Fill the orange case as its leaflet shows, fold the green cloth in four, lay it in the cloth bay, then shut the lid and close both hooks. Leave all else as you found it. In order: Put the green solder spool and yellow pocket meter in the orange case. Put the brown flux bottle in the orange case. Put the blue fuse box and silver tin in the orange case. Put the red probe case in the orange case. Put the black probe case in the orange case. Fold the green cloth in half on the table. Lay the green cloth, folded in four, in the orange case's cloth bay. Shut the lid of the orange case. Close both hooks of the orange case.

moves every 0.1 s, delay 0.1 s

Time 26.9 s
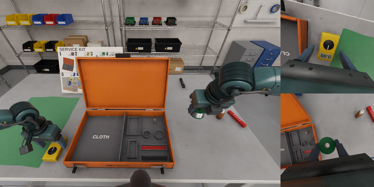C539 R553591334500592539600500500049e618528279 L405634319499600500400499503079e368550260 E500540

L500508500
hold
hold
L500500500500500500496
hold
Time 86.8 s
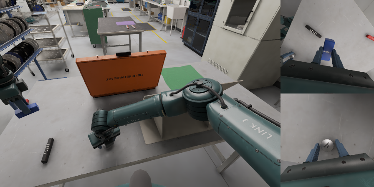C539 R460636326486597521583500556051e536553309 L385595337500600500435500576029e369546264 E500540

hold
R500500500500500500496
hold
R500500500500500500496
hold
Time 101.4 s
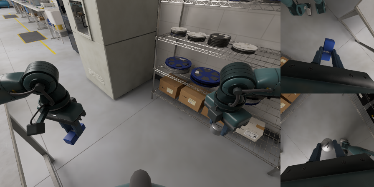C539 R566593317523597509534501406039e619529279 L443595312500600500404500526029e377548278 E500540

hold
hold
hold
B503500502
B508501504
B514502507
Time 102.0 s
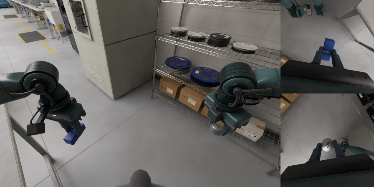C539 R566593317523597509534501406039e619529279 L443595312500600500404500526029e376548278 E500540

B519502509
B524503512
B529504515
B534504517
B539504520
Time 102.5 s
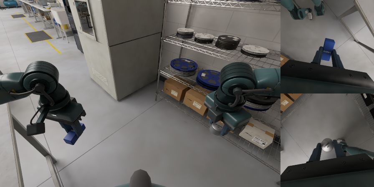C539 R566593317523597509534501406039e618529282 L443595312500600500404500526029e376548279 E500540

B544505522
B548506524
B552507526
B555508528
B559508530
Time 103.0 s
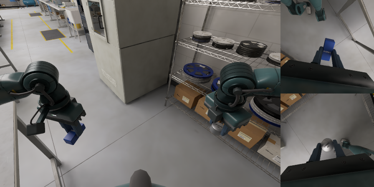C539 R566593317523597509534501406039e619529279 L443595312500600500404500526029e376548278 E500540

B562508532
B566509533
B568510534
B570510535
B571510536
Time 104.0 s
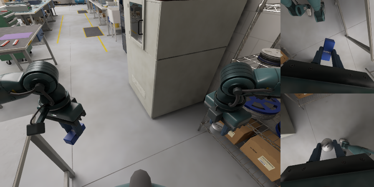C539 R566593317523597509534500406039e619529278 L443595312500600500404500526029e376548277 E500540

B575511538
B574510538
B572510537
B571510536
B569510534
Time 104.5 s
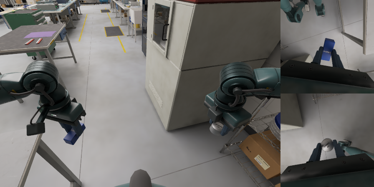C539 R566593317523597509534500406039e619529278 L443595312500600500404500526029e376548277 E500540

B566509533
B563508532
B561508531
B557508529
B553507527
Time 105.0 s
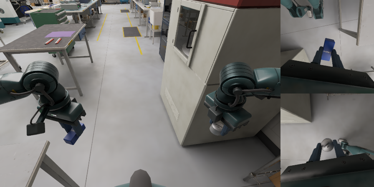C539 R566593317523597509534500406039e619529279 L443595312500600500404500526029e376548278 E500540

B550506525
B546506523
B541505521
B536505519
B531504516
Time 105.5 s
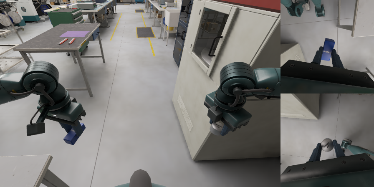C540 R566593317523597508534500406039e619529278 L443595312500600500404500526029e376548277 E500540

B526503513
B521502510
B516502508
B510501505
B505500503
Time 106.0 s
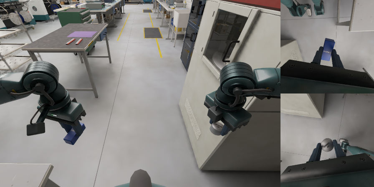C539 R566593317523597509534500406039e619529278 L443595312500600500404500526029e376548277 E500540

B503499503
B507498507
B514497514
B522495521
B529493528
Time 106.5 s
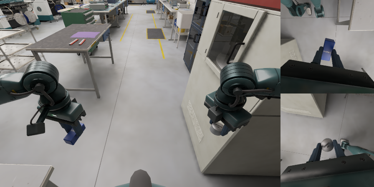C539 R566593317523597509534501406039e619529281 L443595312500600500404500526029e376548278 E500540

B536491534
B542490540
B547490545
B552489550
B556488555
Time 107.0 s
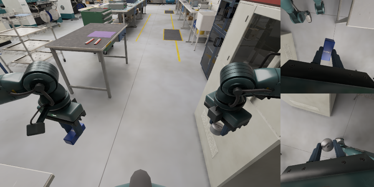C539 R566593317523597509534501406039e619529279 L443595312500600500404500526029e376548278 E500540

B561487559
B565486563
B567486566
B569486567
B571486569
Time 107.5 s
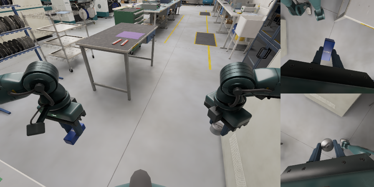C539 R566593317523597509534500406039e619529278 L443595312500600500404500526029e376548277 E500540

B572486570
B573486570
B572485570
B570485569
B568486567
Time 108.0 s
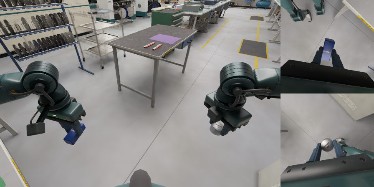C539 R566593317523597508534500406039e619529278 L443595312500600500404500526029e376548277 E500540

B566487564
B563487561
B559487557
B554488552
B549489548
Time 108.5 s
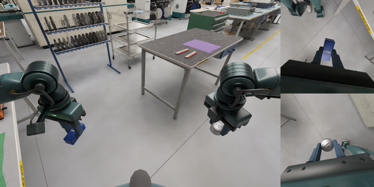C539 R566593317523597508534500406039e619529278 L443595312500600500404500526029e376548277 E500540

B544490543
B538491537
B532493531
B525494525
B518495518
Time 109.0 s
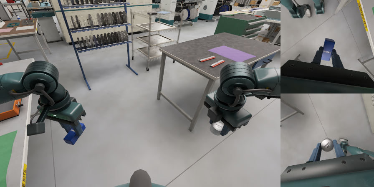C540 R566593317523597508534500406039e619529278 L443595312500600500404500526029e376548277 E500540

B511497511
hold
hold
hold
hold
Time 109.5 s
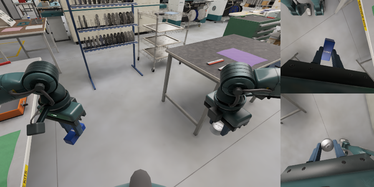C539 R566593317523597509534500406039e619529279 L443595312500600500404500526029e377548278 E500540

hold
hold
hold
hold
B506498507
B517496519
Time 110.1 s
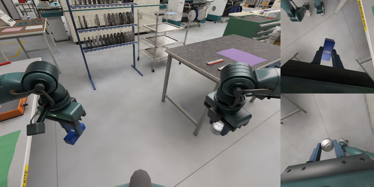C539 R566593317523597509534500406039e619529279 L443595312500600500404500526029e376548278 E500540

B530493533
B541490544
B551488555
B558488562
B562488567
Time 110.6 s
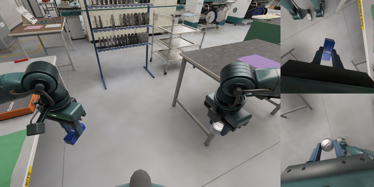C539 R566593317523597509534501406039e619529279 L443595312500600500404500526029e376548278 E500540

B564487569
B563487569
B559488565
B553489558
B544490549
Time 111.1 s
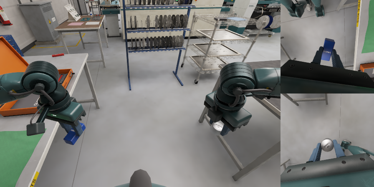C539 R566593317523597508534500406039e619529278 L443595312500600500404500526029e376548277 E500540

B534492538
B523495525
B511497512
B504499504
B505498504
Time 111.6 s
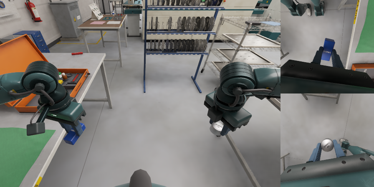C540 R566593317523597508534500406039e619529278 L443595312500600500404500526029e377548277 E500540

B512497508
B520495512
B527493516
B533491520
B537490523
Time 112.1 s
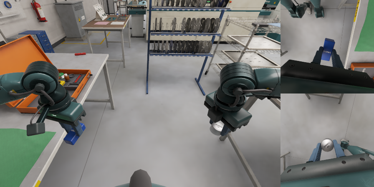C539 R566593317523597509534501406039e619529279 L443595312500600500404500526029e377548278 E500540

B542489526
B547488529
B552488532
B556487534
B560486537
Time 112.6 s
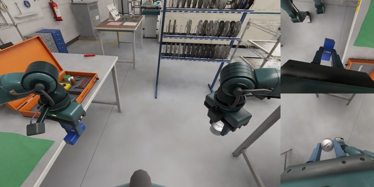C539 R566593317523597509534501406039e619529279 L443595312500600500404500526029e376548278 E500540

B563485539
B566484541
B569484542
B571484543
B571483544
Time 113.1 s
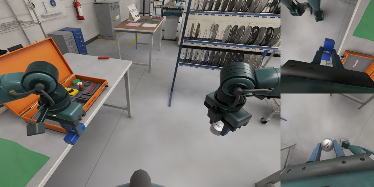C539 R566593317523597509534501406039e619529279 L443595312500600500404500526029e376548278 E500540

B572483545
B573483545
B573483545
B572483544
B571484544
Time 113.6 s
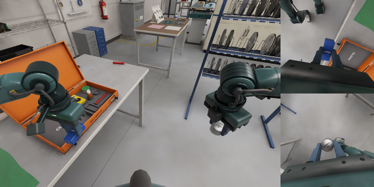C539 R566593317523597509534500406039e619529278 L443595312500600500404500526029e376548277 E500540

B569484543
B567485541
B564485539
B560486537
B556486536
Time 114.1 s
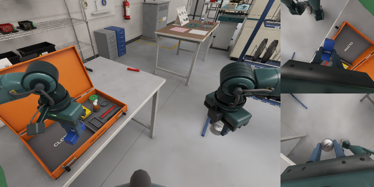C539 R566593317523597508534500406039e619529278 L443595312500600500404500526029e376548277 E500540

B552487533
B548488530
B544489526
B538490523
B533492520
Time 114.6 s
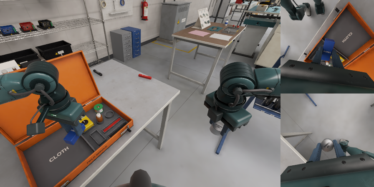C539 R566593317523597508534500406039e619529278 L443595312500600500404500526029e376548277 E500540

B527493517
B521495513
B515496509
B508498506
B503498503
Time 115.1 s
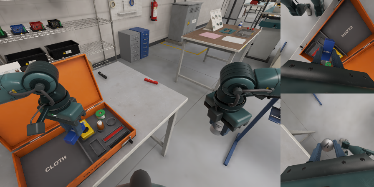C539 R566593317523597508534500406039e619529278 L443595312500600500404500526029e376548277 E500540

B501497505
B501494512
B503489521
B505485529
B506481537
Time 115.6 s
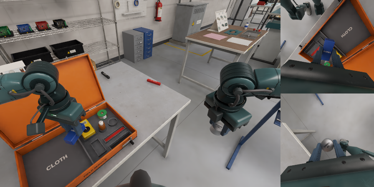C539 R566593317523597509534500406039e619529280 L443595312500600500404500526029e377548277 E500540

B507478544
B508474550
B509472555
B510469561
B511467566
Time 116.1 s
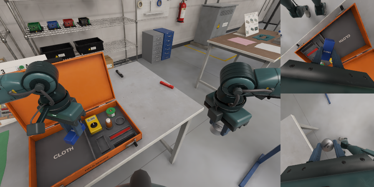C539 R566593317523597509534500406039e619529279 L443595312500600500404500526029e376548278 E500540

B512465569
B513464572
B513463574
B513462575
B513461576
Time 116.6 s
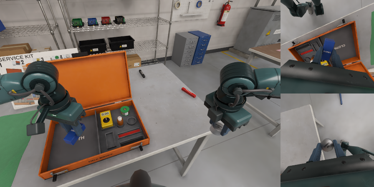C539 R566593317523597509534500406039e619529279 L443595312500600500404500526029e376548278 E500540

B513462575
B512463573
B512465571
B511466568
B511468564
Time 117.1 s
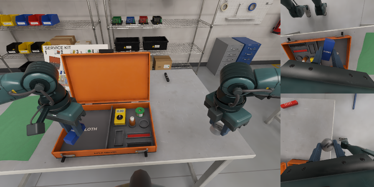C539 R566593317523597509534500406039e619529279 L443595312500600500404500526029e376548278 E500540

B510470559
B509473553
B507476547
B506479541
B505483534
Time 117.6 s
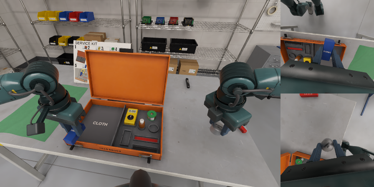C539 R566593317523597509534500406039e619529279 L443595312500600500404500526029e376548278 E500540

B504487526
B503491518
B502495510
hold
hold
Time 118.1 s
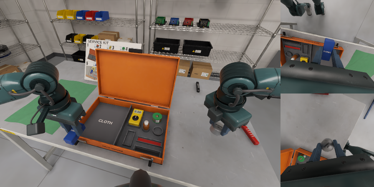C539 R566593317523597509534500406039e619529279 L443595312500600500404500526029e376548278 E500540

hold
hold
hold
R491505505
R480512511
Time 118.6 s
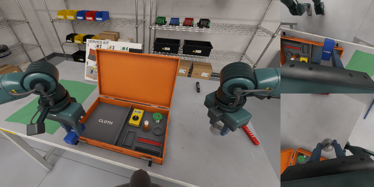C539 R565593317523597509534501406039e619529279 L443595312500600500404500526029e376548278 E500540

R469518518
R462522522
R456526525
R453528526
R452528527e450514534
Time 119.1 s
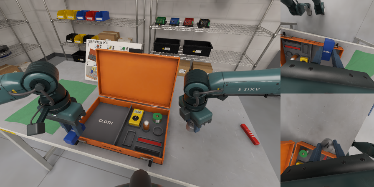C539 R547605328523597508533500406039e604532296 L443595312500600500404500526029e376548278 E500540

R452528527e451513528
R457525525
R462522521
R471516516
R481511512
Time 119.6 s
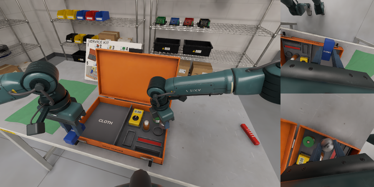C539 R524618340523597508533500406039e579540309 L443595312500600500404500526029e377548278 E500540

R491505507500499500500
R497502502500499500500
hold
hold
hold
hold
